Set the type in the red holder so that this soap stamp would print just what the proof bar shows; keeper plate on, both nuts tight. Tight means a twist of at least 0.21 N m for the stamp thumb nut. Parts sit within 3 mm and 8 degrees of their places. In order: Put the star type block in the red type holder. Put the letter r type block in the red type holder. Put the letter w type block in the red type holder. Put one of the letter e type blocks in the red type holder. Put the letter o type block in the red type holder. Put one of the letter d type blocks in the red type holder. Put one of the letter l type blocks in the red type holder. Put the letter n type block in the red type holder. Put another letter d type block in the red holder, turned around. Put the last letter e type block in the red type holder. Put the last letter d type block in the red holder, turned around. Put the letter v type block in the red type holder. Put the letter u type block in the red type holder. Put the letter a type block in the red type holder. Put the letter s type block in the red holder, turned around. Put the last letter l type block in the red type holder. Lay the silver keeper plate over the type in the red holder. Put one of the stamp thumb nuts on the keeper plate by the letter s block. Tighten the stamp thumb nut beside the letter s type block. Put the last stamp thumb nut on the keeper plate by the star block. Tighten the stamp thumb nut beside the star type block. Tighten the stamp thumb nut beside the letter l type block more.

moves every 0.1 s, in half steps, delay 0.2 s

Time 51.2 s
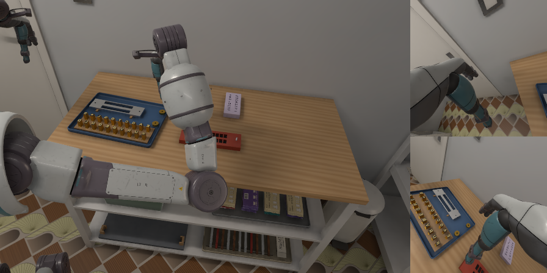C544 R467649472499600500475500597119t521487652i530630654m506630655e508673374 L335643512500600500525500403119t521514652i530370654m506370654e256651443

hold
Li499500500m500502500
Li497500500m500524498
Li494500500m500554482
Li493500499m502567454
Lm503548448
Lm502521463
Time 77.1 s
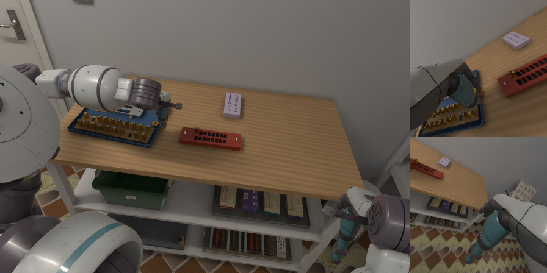C544 R588649333499600500543500590119t521487652i530630654m506630655e557673231 L474681459501600508494508400001t521457653i524427655m509445580e357644455

L596504496506496498500e597502493
L583510496506498498500e586502491
L569512497504498499500
L545518497
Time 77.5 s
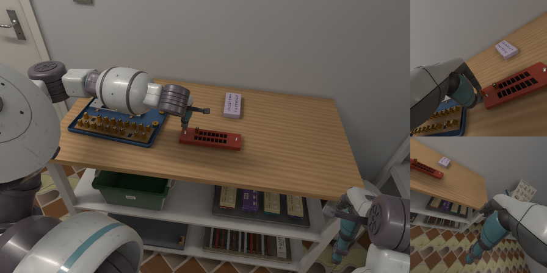C544 R588649333499600500543500590119t521487652i530630654m506630655e557673231 L494682458501599512497512401001t521457653i524427655m509445580e379640455

L523516498t504484495m500499499
L506514500
hold
L500502500
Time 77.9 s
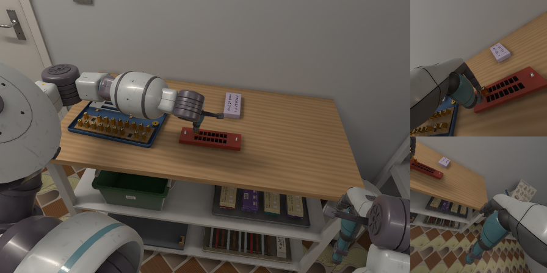C544 R588649333499600500543500590119t521487652i530630654m506630655e557673231 L502685458501599513498513401001t522457653i524427655m509444579e389641453

hold
hold
L498502501
L499506503500498500500
L499510503
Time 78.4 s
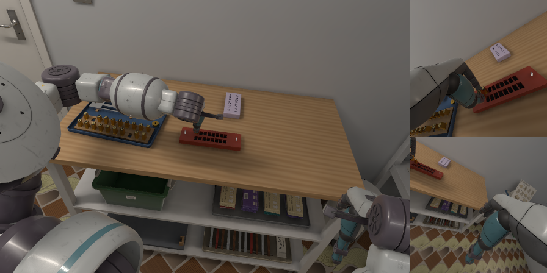C544 R588649333499600500543500590119t521487652i530630654m506630655e557673231 L502685458501599514498514401002t523457653i524427655m509444579e389642453

L501510502
L501510502
L500510500
L500510500
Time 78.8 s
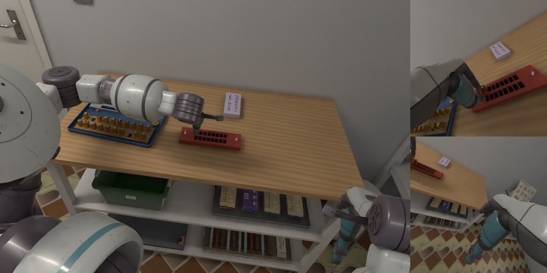C544 R588649333499600500543500590119t521487652i530630654m506630655e557673231 L502687458501599513499513401002t523457653i524427655m509444579e389643453

L500510500
L500510500
L500510500
L500510500
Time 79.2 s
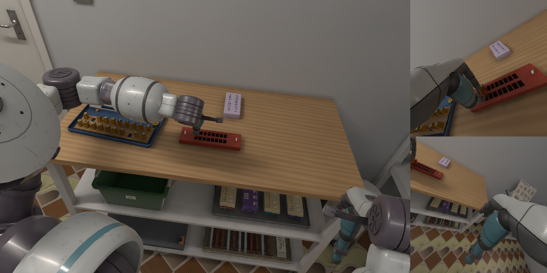C544 R588649333499600500543500590119t521487652i530630654m506630655e557673231 L502690458501599514499514401002t523457653i524427655m509444579e389644453

L500510500
L500512500e500500500
L500510500
L500510500
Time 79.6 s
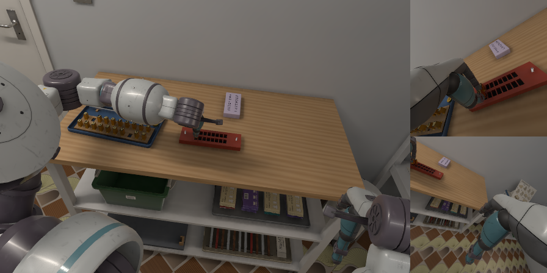C544 R588649333499600500543500590119t521487652i530630654m506630655e557673231 L502692458501599514499514401002t523457653i524427655m509444579e389645453

L500510500
L500512500
L500510500t502484495
L500510500
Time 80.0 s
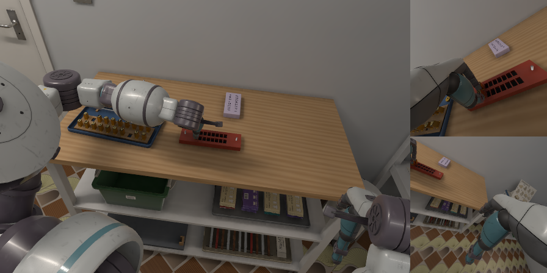C544 R588649333499600500543500590119t521487652i530630654m506630655e557673231 L502694459501599514499514401002t522457653i524427655m509444579e389646453

hold
hold
L500500500
hold
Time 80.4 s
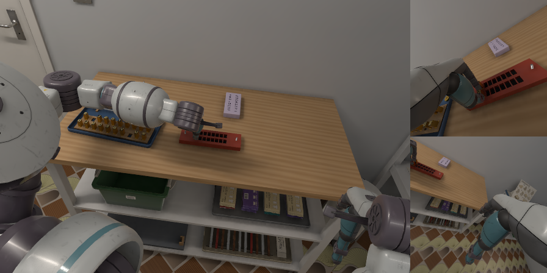C544 R588649333499600500543500590119t521487652i530630654m506630655e557673231 L502695458501599514499514401001t522457653i524427655m509444579e389647452

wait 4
Lt501490497i502510497
Lt500498500i500502500
Lt500501500i500499500
hold
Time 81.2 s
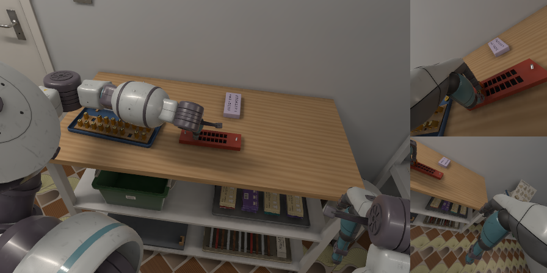C544 R588649333499600500543500590119t521487652i530630654m506630655e557673231 L502695458501599514499514401002t522457653i524426655m509444579e389647452

Lt500501500i500500499
Lt500501500i500499500
Lt500501500
hold
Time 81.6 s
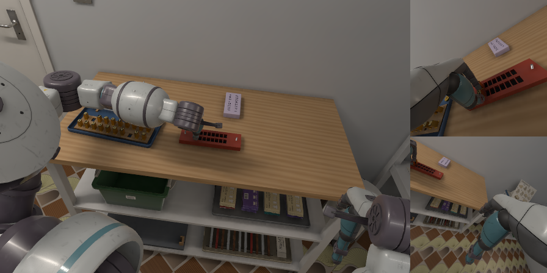C544 R588649333499600500543500590119t521487652i530630654m506630655e557673231 L502695458501599514499514401005t522459653i524425655m509444579e389647452

L500498500
L500492500
L500484500
L500474500
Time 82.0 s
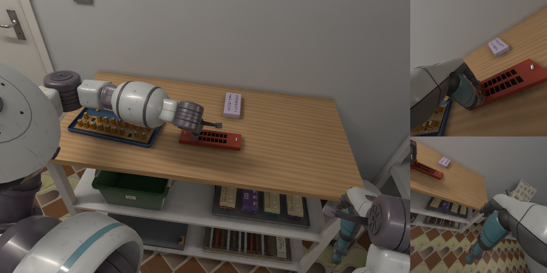C544 R588649333499600500543500590119t521487652i530630654m506630655e557673231 L502695458501599514499514401006t522460653i524424655m509444579e389647452

L496470499
L485468499m500500502
L464472500498500501500t500501500i499499500m500499505
L437478501496502499500m500500506e440486511
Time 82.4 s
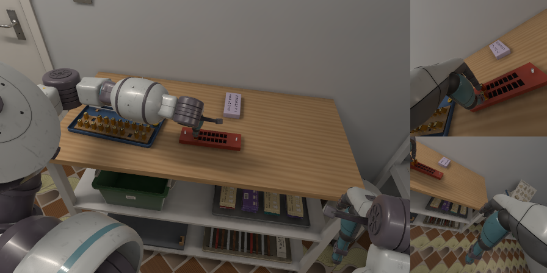C544 R588649333499600500543500590119t521487652i530630654m506630655e557673231 L502690458501599514499514401006t522460653i524424655m509444579e389645453

L415488500494506500500m500502509e413490512
L398494500492508501500i500499500m500501505e393496508
L392498500490508501500t500501500m500500503e384502503
L389500499488508502500m500500503e378502496
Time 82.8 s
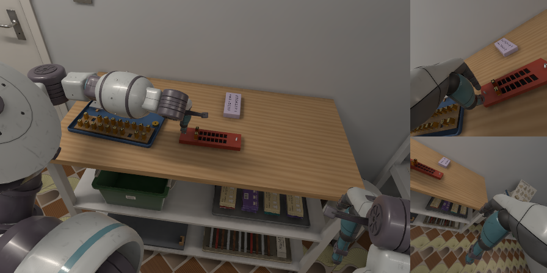C544 R588649333499600500543500590119t521487652i530630654m506630655e557673231 L488686458502599511496511401006t522461653i523423655m509445587e377643455

L389504499488508502500m500500503e380502489
L391508498490508501500e378500484
L398514500491506503500m500500502e387504480
L417520500e410506481
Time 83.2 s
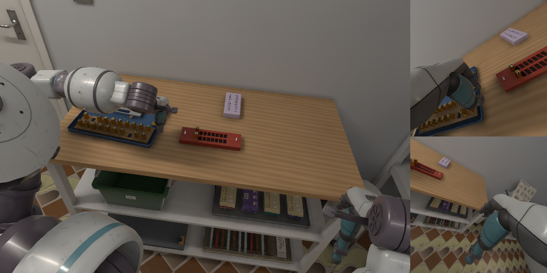C544 R588649333499600500543500590119t521487652i530630654m506630655e557673231 L466686458501600504490504401008t522462653i523422655m509445591e353643454

L443526501496502501500e441506483
L472528499m500500501
L491522499
L500512500
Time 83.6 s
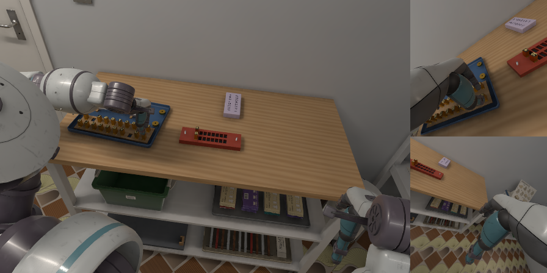C544 R588649333499600500543500590119t521487652i530630654m506630655e557673231 L450690458501600501488501401008t522462653i523422655m509445592e334644451

hold
hold
hold
L498510501t500503500i500497500
L498518501
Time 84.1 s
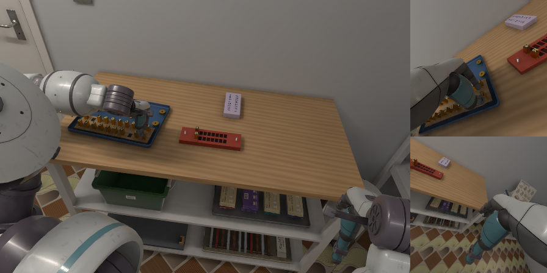C544 R588649333499600500543500590119t521487652i530630654m506630655e557673231 L450693458500600500488500401008t522462653i523422655m509445593e332645450

L497524499t500503500
L500522500
L500516500
hold
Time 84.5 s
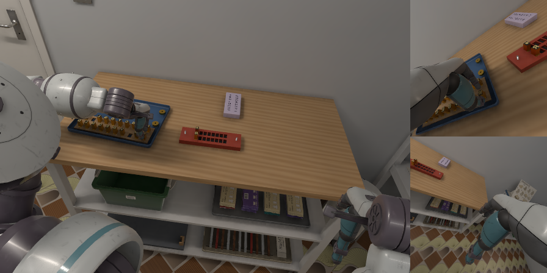C544 R588649333499600500543500590119t521487652i530630654m506630655e557673231 L450696458500600500488500401012t521465653i523419655m509445593e332647450

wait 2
Lt500497500i500504500
Lt500495500i500506500
hold
Lt500496500i501506500
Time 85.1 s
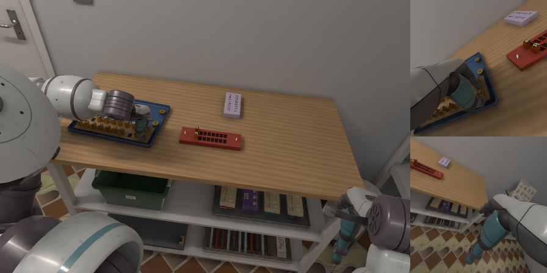C544 R588649333499600500543500590119t521487652i530630654m506630655e557673231 L450698458500600500488500401012t521465653i523420655m509445593e332648450

Lt500497500i501506500
Lt500497500i500501499
L500498500t500497499i500505498
L500494500t501491497i502511496m500500497
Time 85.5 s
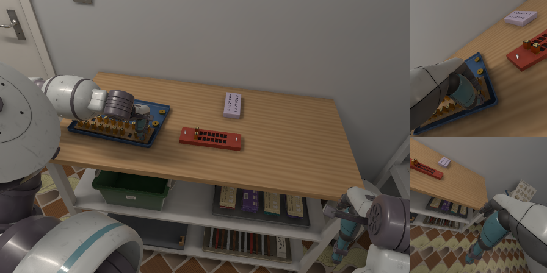C544 R588649333499600500543500590119t521487652i530630654m506630655e557673231 L450697458500600500488500401004t522460653i524426656m509445593e332648450

L500486500t501485495i503518494m500501496
L500478500t502484495
L500470500i503517494m500500496
L500464500t502484495m500500496e503478503
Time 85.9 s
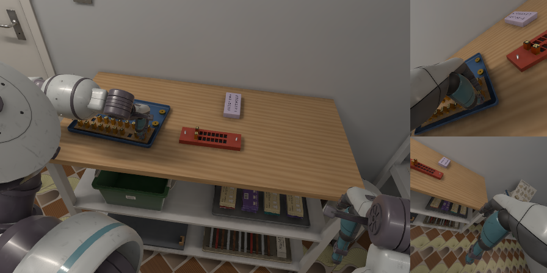C544 R588649333499600500543500590119t521487652i530630654m506630655e557673231 L450696458500600500488500401002t522459653i524428655m509445590e332648450

L502460499m500500496e506476504
L506454500m500500496e513474506
L527456503498498501500e532480512
L556462510498496501500m500500496e562484519
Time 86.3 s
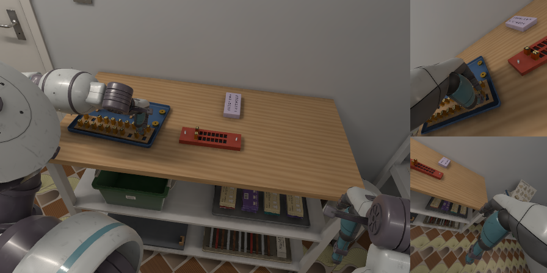C544 R588649333499600500543500590119t521487652i530630654m506630655e557673231 L450689458500600500488501401001t521459653i525428655m509446586e332644450

L584474515e590488521
L599488516501496502500m500500497e605492520
L603496517501494502500e610496516
L606496518502494499500m500499498e610498510
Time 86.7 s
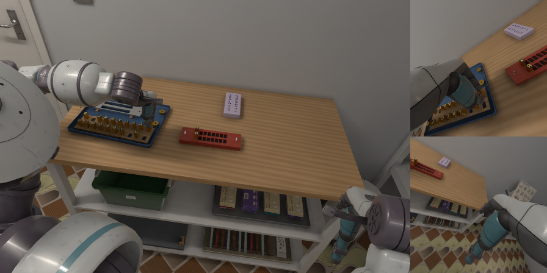C544 R588649333500600500543500590119t521487652i530630654m506630655e557673231 L460682459500600499489499401001t521459653i525428655m509446581e343640453

L606498518502494499500e606500505
L606500518502494499500e608496500
L603502517502494499500e602498496
L599504516501496497500e597496491
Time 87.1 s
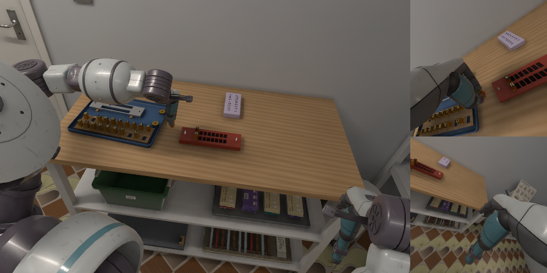C544 R588649333499600500543500590119t521487652i530630654m506630655e557673231 L481681463499600499493499400002t521459653i525428655m509445579e366640456

L586508514501496497500
L568512512
L546516509
L524520507
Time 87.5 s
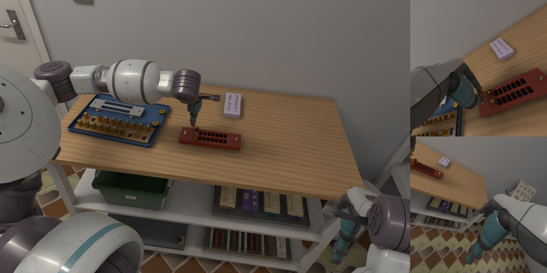C544 R588649333499600500543500590119t521487652i530630654m506630655e557673231 L501682466499600499497499400002t521459653i525428655m509445579e386639454

L508516504
L500508500
hold
hold
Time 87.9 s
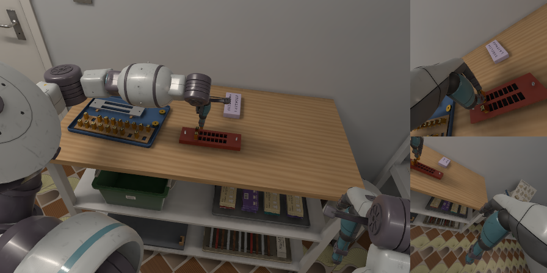C544 R588649333499600500543500590119t521487652i530630654m506630655e557673231 L508686467500600499498499400002t521459653i525428655m509445579e392641453

hold
L501502502500498500500
L499506503t503484495
L497510503500498500500
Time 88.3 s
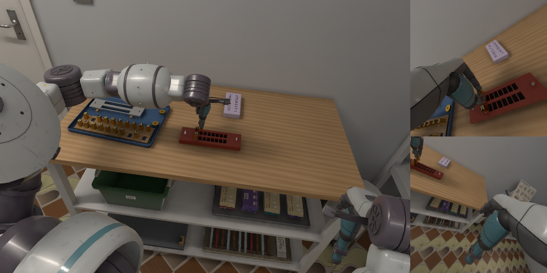C544 R588649333499600500543500590119t521487652i530630654m506630655e557673231 L508686467500600500497500400002t521459653i525428655m509445579e392641453

L499510503500498500500
L500510500
L500510500
L500512500
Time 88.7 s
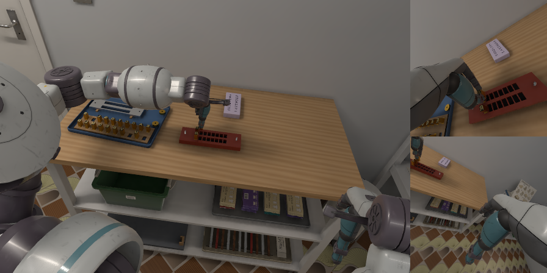C544 R588649333499600500543500590119t521487652i530630654m506630655e557673231 L507688468500600500499500400002t522459653i525428655m509445579e392642452

L500510500
L500512500
L500510500
L500512500e500498500
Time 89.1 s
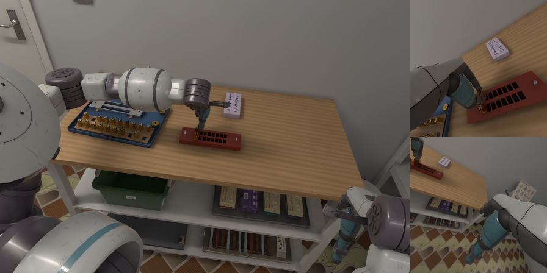C544 R588649333499600500543500590119t521487652i530630654m506630655e557673231 L507690467500600500499500400002t522459653i525428655m509445579e392644452

L500510500
L500510500
L500512500
L500512500
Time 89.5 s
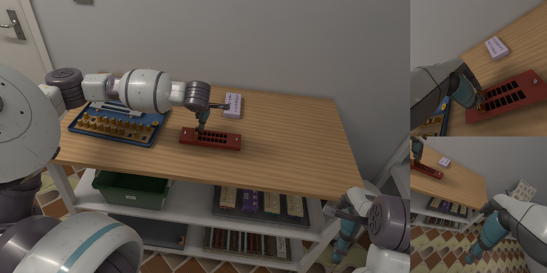C544 R588649333499600500543500590119t521487652i530630654m506630655e557673231 L507692468500600500499500400002t522459653i525428655m509445579e392644452

L500512500
L500510500
L500510500
L500508500
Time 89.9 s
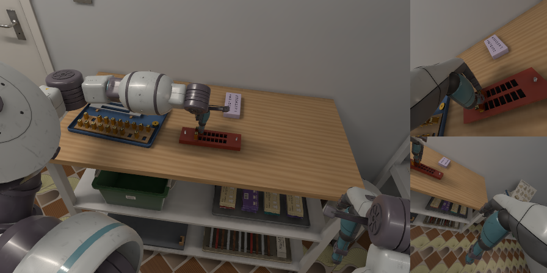C544 R588649333499600500543500590119t521487652i530630654m506630655e557673231 L507695467500600500499500400002t522459653i525428655m509445579e392645452

hold
Lt504484495i502516495
hold
hold
